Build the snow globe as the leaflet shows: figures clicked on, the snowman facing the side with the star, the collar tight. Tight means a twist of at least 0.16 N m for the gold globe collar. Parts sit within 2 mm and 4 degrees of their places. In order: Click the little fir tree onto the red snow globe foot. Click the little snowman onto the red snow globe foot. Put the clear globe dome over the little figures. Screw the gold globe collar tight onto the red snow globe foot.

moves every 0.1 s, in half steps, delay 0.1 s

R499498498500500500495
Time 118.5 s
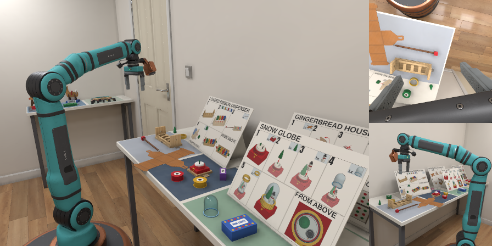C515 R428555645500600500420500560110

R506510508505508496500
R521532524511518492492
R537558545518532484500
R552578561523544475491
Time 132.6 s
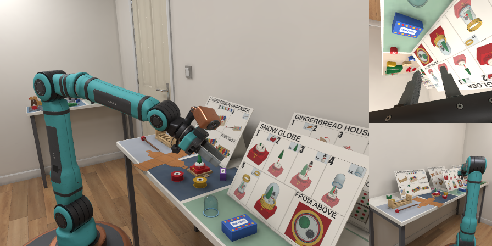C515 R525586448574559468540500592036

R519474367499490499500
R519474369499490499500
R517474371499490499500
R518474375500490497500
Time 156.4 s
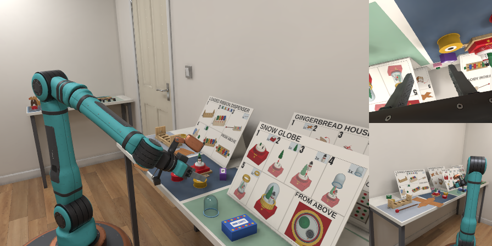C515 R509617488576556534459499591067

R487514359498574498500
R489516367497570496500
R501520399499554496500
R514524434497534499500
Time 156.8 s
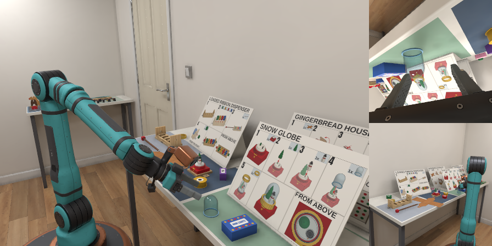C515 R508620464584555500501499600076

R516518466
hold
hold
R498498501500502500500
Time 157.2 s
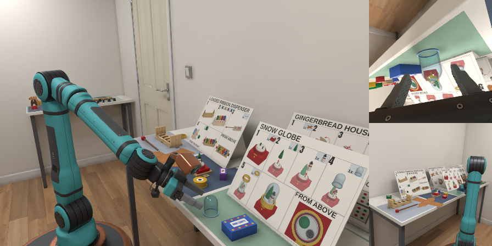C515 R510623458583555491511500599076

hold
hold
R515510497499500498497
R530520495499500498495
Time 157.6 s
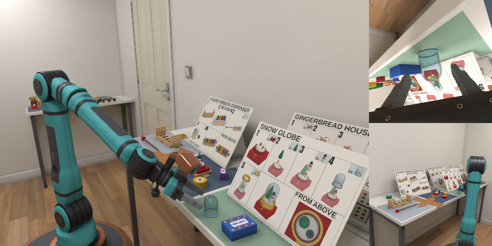C515 R510623458583555490512500599076

R542530494
R542530494
R536524496
R528518496
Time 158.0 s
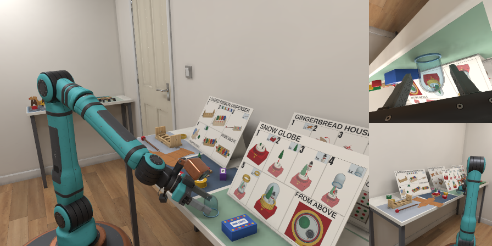C515 R518628457583554490512500599071

R516510499
hold
hold
R497496499500500500471
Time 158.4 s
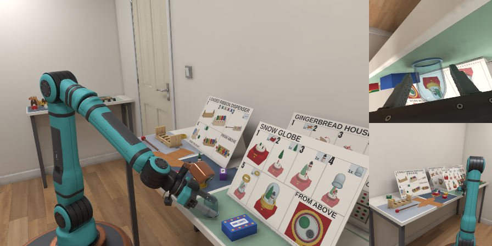C515 R521630457583554490512500599071

hold
hold
hold
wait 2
R497474509
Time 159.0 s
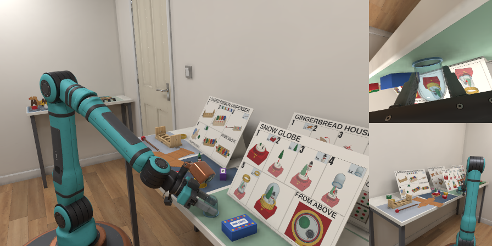C515 R521630457583555490512500599047

R495454522502498499500
R494442557500494500500
R493450588500490500500
R491458612500488500500
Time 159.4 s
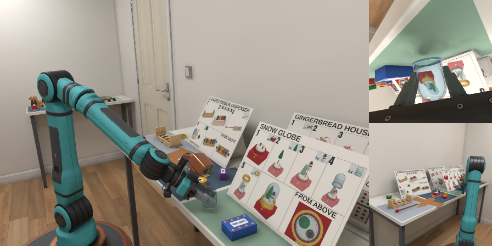C515 R520624463583555492510500600047

R490464621502488499500
R491466622502488499500
R490468623500486500500
R489468622500486500500
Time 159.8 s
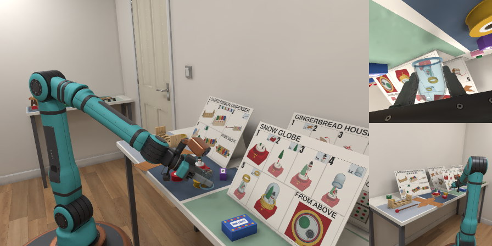C515 R519617484584554497503500600047

R490466623500486500500
R489464622502488499500
R489466622502488499500
R488466624502486499500
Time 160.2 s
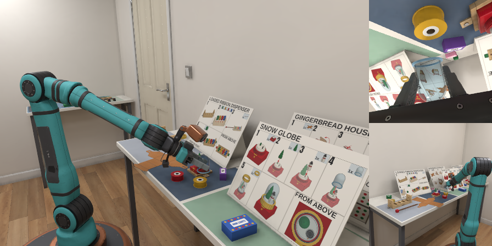C515 R518612506584554503496501600047

R491466624500486500500
R489466621500486500500
R490470613500488500500
R492486590502490499500
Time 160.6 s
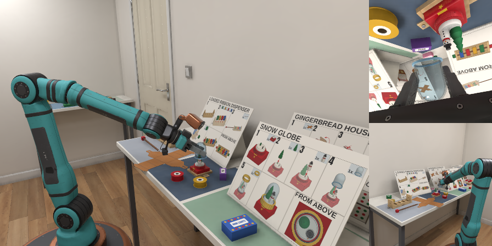C515 R516606528583555510488501599047

R494502563
R496508533502496499500
hold
hold
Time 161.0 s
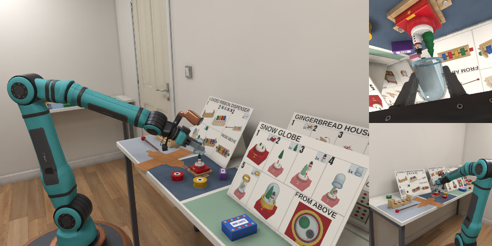C515 R516607538583554513484500599047

hold
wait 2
R497516499
R497536499
R497554499
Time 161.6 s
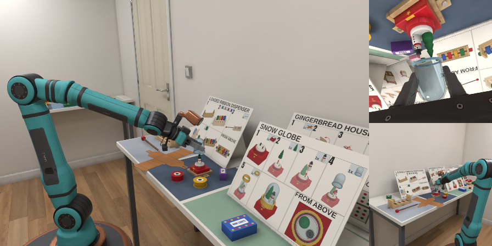C515 R516607538583554513484500599047

R499558498
R497550499
R497538499
R497526499
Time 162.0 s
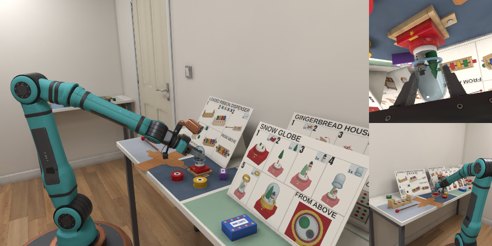C515 R516617538583554513484500599047

R497518499
R497510499
hold
hold
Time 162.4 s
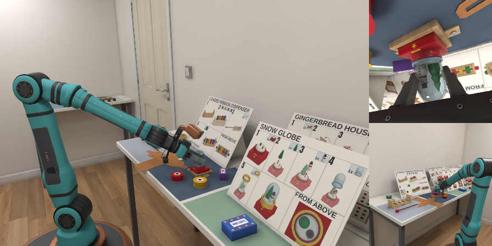C515 R516621538583554513484500599047

hold
R498498501500500500515
hold
hold
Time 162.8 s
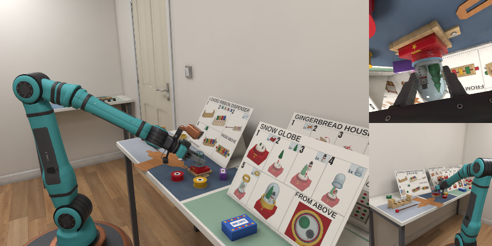C515 R516621538583554513484500599057

hold
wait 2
R489472497
R478444496
R467416496
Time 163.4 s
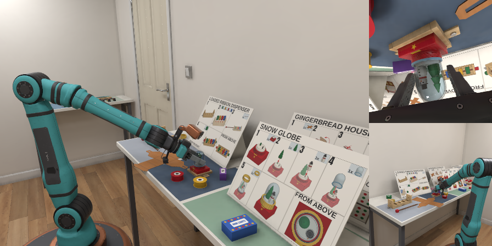C515 R515621538583554513484500599062

R461404497
R459402515499496504500
R459408538499492509503
R466428575497486518500
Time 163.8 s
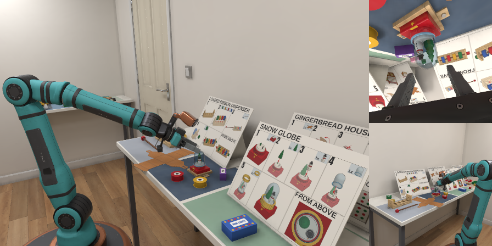C515 R509605539583555514483500599062

R473450603494480524500
R479472623493476529500
R482482632491474528505
R482490636492474527500
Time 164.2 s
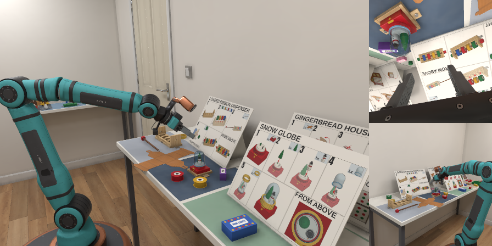C515 R504595555573565520473501596065

R481494636491474529500
R480496637489474528500
R480498638488472528504
R481500637488472527500
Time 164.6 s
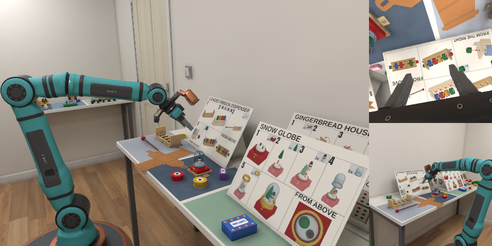C515 R501594578557578525459501591070

R480502637488472529500
R480504635486474528500
R480504635485474527505
R479506634484474524500
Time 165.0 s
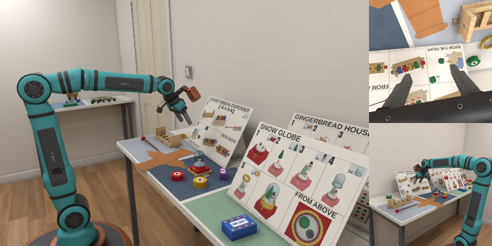C515 R498594602539589525445501583074

R480508634483472526500
R479512634482472525500
R480514633482472524504
R480520630481474521500
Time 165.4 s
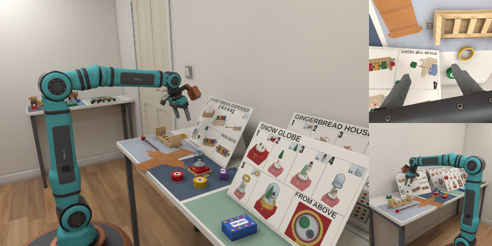C515 R495595626522596519432501574079

R482526628480474520500
R483534625480474520500
R484544618479476519503
R486564591484482515500
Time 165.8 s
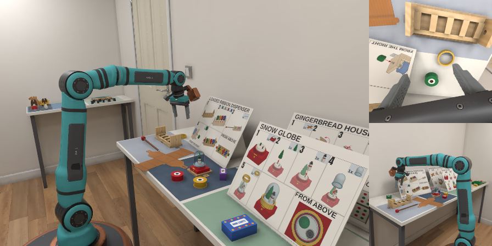C515 R492600648508599508422501562083

R488582566490486510500
R492592533495492506500
R496594515
R498584504
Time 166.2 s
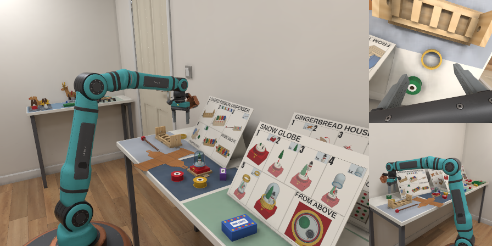C515 R491613662500600500416500554086

R498568501
R497540499
hold
hold
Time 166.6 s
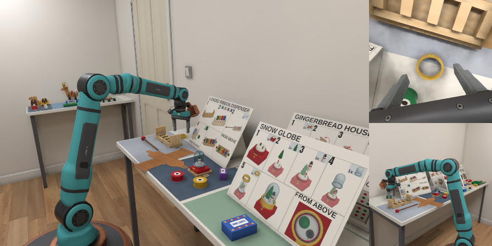C515 R490627662500600500416500554086

hold
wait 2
R499514498502500499495
R499530498502500499493
R499540498
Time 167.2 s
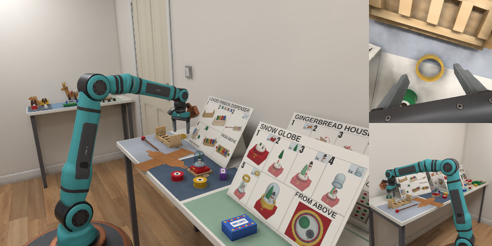C515 R490628662500600500416500554081

R499534498
R497522499
hold
hold
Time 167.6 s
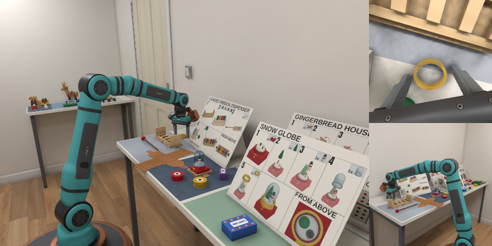C515 R490634662500600500416500554079

R499498498500500500477
hold
hold
hold
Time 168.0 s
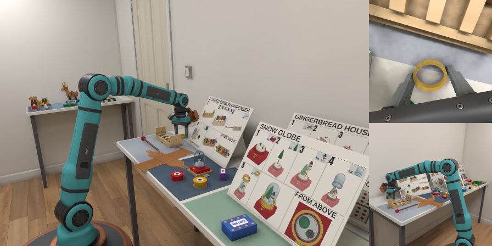C515 R490635662500600500416500554058

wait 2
R498472494500498500500
R501444483500494500500
R505420456500482500500
R512414429500468500500
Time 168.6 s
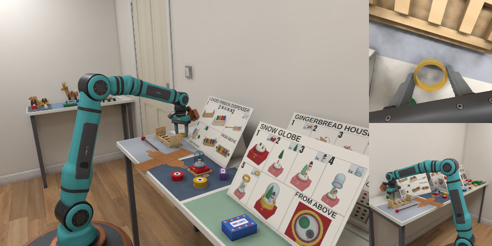C515 R491631661500600500415500553059

R515414408500460500500
R515416398500456500500
R517422393499454498500
R517432388497450499500
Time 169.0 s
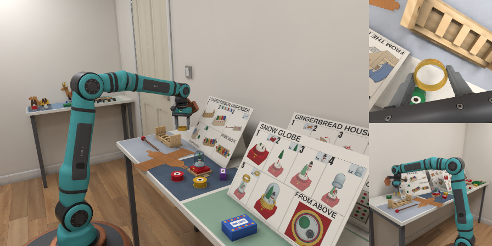C515 R493616647500600501406499533059

R519446381498448501500
R519456376498446500500
R519468373498446500500
R520476372498444500500
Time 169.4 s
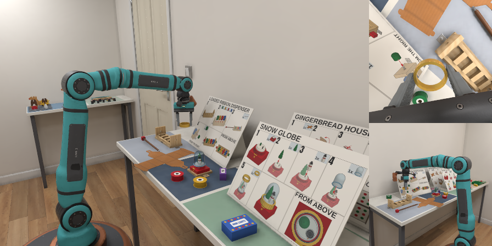C515 R497606626500600501400500502059

R521486371498444500500
R520490370498442500500
R520496369498442500500
R520498369498442499500
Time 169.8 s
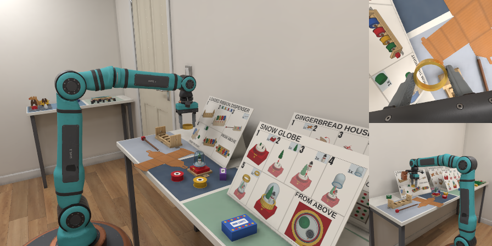C515 R501603603500600500406500467059

R520500369500444500500
R520500369500444500500
R520500370498444499500
R519502370497444500500
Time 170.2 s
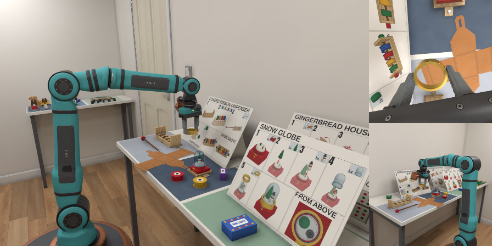C515 R505603580499600501423500436059

R520504371497444500500
R521506370497444500500
R519506371497444500500
R518508379497448499500
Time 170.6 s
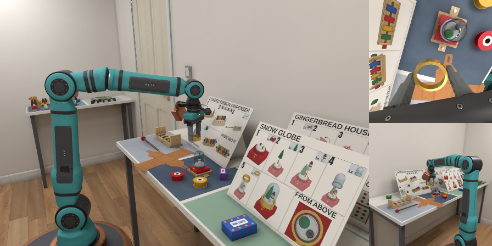C515 R508604557499600501450500413059

R515516405497460499500
R511524436498472501500
R505520467
hold
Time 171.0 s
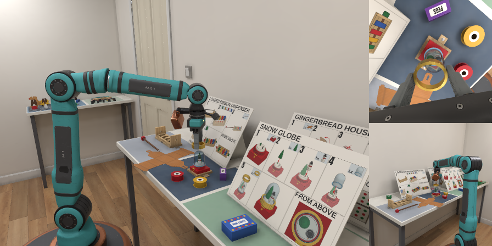C515 R512606539499600500475500403059

hold
hold
R498516500
R498536500
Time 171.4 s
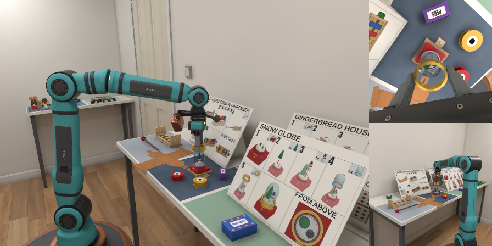C515 R512608538499600499478499403059

R498552500
R498558500
R498558499
R498554499
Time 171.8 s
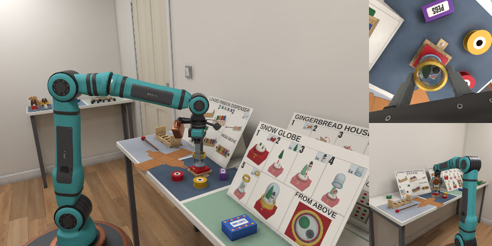C515 R512618538499600499478499403059

R498540499
R498528500
R498518500
R498516500
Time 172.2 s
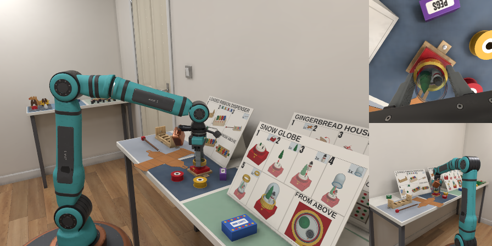C515 R512625538499600499478499403059

hold
hold
R498500499
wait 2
R498500500500544500500
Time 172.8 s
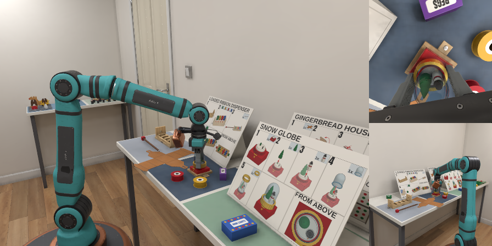C515 R512627538499600500478500403059

R498500500500590498500
R498500501499622498500
R497500499499630498500
R497500500500632500500
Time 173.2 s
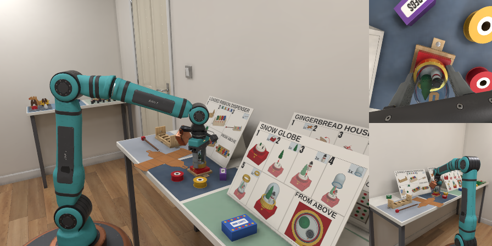C515 R512627538499600500439499420059

R497500500500632500500
R497500501500632500500
R498500499500632500500
R498500500500634500500
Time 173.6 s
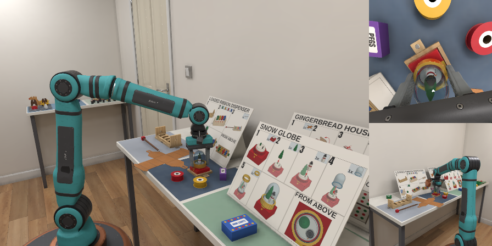C515 R512627538499600500401499489059

R498500500500634500500
R498500501499632498500
R498500501499632498500
R500500500499632498500
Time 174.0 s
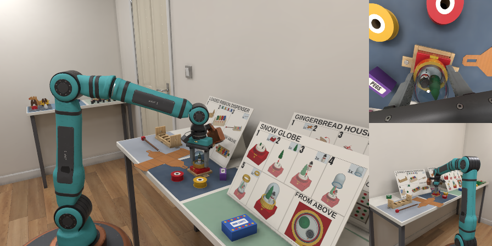C515 R512627538499600500424499565059

R500500500500632500500
R500500500498632499500
R500500500498632500500
R500500500498632500500
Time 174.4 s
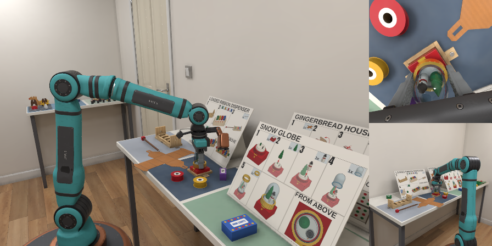C515 R512627538500600500495499600059

R500500500498632500500
R499500498498632501500
R499500498500634500500
R499500499500634500500
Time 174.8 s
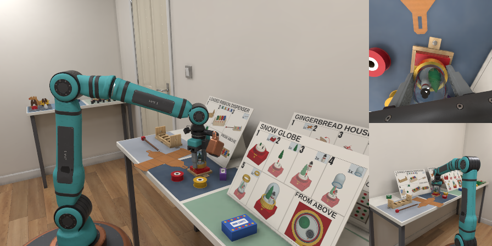C515 R512627538499600500569500572059

R498500499498632499500
R498500499497632501500
R498500500500632502500
R498500498500632502500
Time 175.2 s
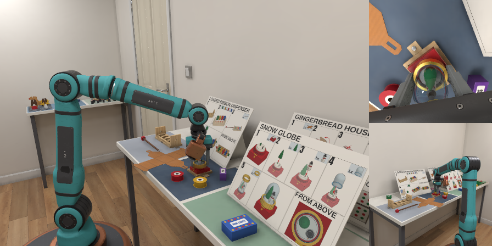C515 R512627538500600500600500499059

R498500498500632502500
R497500499500632500500
R497500500500632500500
R497500500500612500500
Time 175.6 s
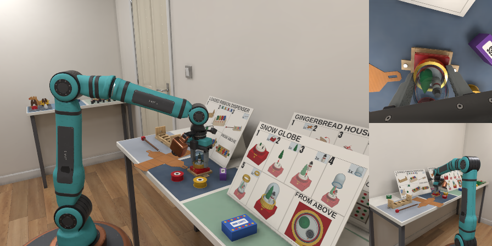C515 R512627538500600500568500426059

R498500499502570501500
hold
hold
R498500500500502500500
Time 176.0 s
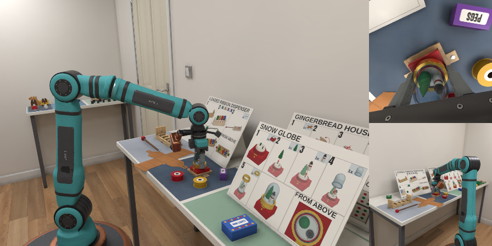C515 R512627538500600500524500403059

hold
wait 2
R498500500500500500510
hold
hold
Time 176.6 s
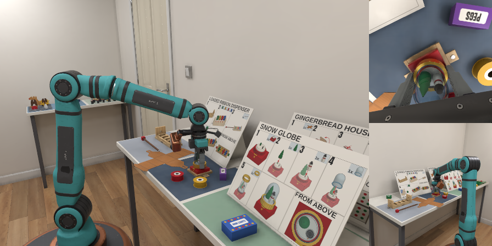C515 R512627538500600500523500403067

R496496499
R496496499500480500500
R496496499500436500500
R498496499502394501500
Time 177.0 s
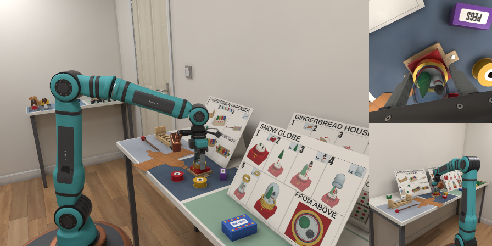C515 R512628538500600500526500403069

R498496499502372501500
R497498501500366500500
R497498500500366500500
R497496499502366499500
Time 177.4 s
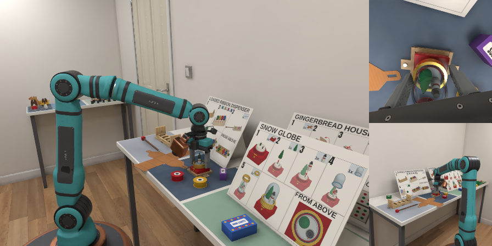C515 R512628538499600500582501443069

R497496499502366499500
R498496500500366498500
R498498500500366498500
R498498500500366498500
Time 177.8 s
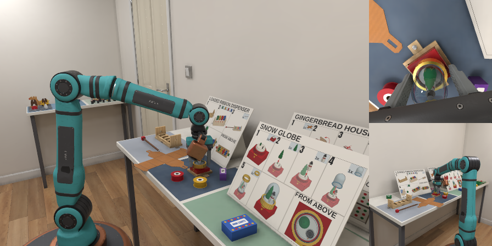C515 R512627538499600500597501523069

R498498499501366498500
R497496500501366498500
R497496500500366500500
R497496499500366500500
